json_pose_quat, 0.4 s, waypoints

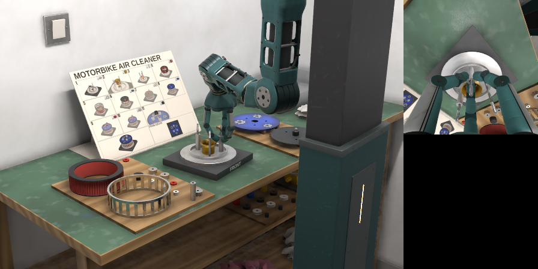R 357 -124 882, 0 0 -100, -36 93 0, 10, tips 0 -13 152, 12 7 152, -11 6 152. Base. Camera -730 1197 1541, 62 -70 -36, -75 -66 0
{"arm": {"position": [0.357, -0.124, 0.882], "rotation": [0.001, 0.181, -0.983, 0.002], "gripper": 0.010, "thumb": [0.000, -0.013, 0.152], "index": [0.012, 0.007, 0.152], "middle": [-0.011, 0.006, 0.152]}, "base": [0.000, 0.000, 0.000]}

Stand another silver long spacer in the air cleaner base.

{"arm": {"position": [0.357, -0.125, 0.883], "gripper": 0.011, "thumb": [0.000, -0.014, 0.152], "index": [0.013, 0.008, 0.152], "middle": [-0.012, 0.007, 0.152]}}
